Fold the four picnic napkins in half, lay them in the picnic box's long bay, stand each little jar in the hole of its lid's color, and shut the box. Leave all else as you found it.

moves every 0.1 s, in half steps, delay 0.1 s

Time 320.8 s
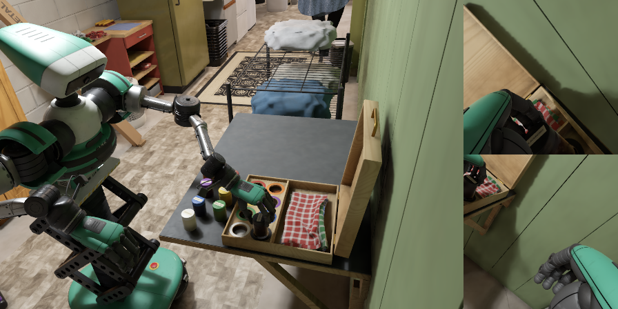C533 R424661388514599497597486481034t515522624i521571625m504572625r487572622l473573609e309626388 L506691443528595485418532548039t514486624i521431625m504432625r488437622l472434610e447645544

L501504502
L498504501
L498506501
L498506501
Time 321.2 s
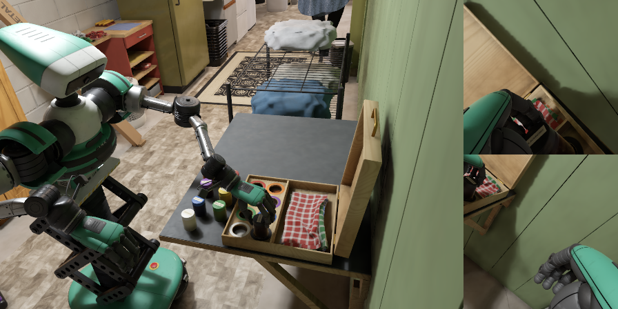C533 R424661388514599497597486481034t515522624i521571625m504572625r487572622l473573609e309626388 L506692443528595485418532548039t514486624i521431625m504432625r488437622l472434610e447645544

L500504500
hold
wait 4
L501498502
hold
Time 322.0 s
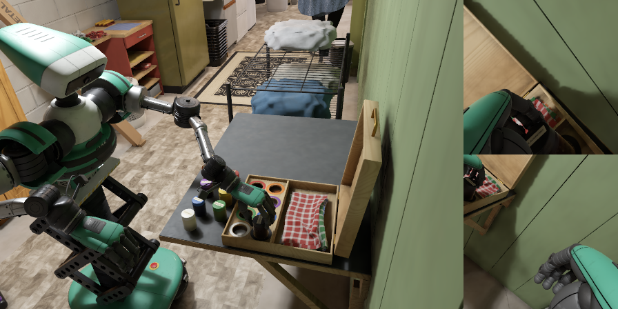C533 R424661388514599497597486481034t515522624i521571625m504572625r487572622l473573609e309626388 L506693443528595485418532548039t514486624i521431625m504432625r488437622l472434610e447646544

hold
hold
L498500501
L498504501
L500508500
